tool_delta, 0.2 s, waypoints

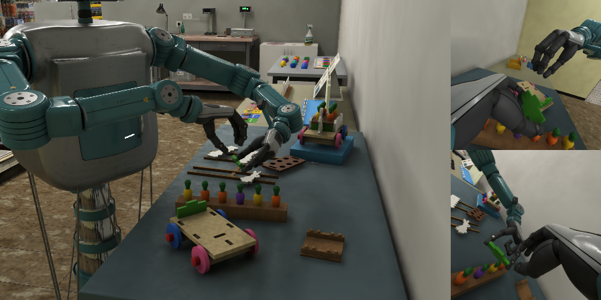R 14 336 1041, 37 92 16, 81 -40 42, 25, tips 15 27 125, 24 67 126, 7 67 126. L 42 407 1096, -82 52 -22, -23 4 97, 50, tips 16 -4 125, 15 -94 126, 6 -45 63. Base. Camera 1403, 0 32 95, 100 0 0

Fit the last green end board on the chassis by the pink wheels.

R498511516497496515500t500500500i500500500m500500500 L506465492505511492485t501489500i500509501m500500500 B500500500
